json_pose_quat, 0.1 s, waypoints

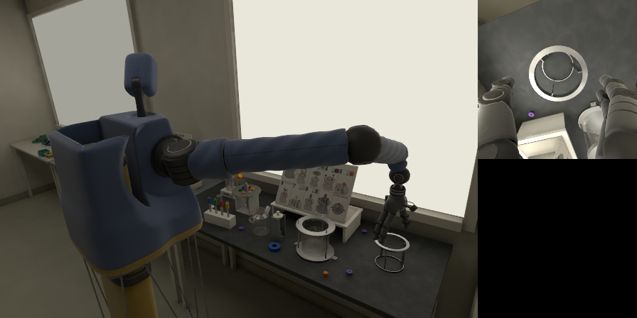R 804 -676 176, 0 0 -100, -97 24 0, 152, tips 0 -92 177, 15 89 178, -15 90 178. Base. Camera -448 -1109 954, 63 71 -33, 73 -68 -6
{"arm": {"position": [0.804, -0.676, 0.176], "rotation": [0.001, 0.615, -0.789, 0.000], "gripper": 0.152, "thumb": [0.000, -0.092, 0.177], "index": [0.015, 0.089, 0.178], "middle": [-0.015, 0.090, 0.178]}, "base": [0.000, 0.000, 0.000]}

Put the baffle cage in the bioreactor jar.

{"arm": {"position": [0.804, -0.676, 0.153], "thumb": [0.000, -0.091, 0.177]}}
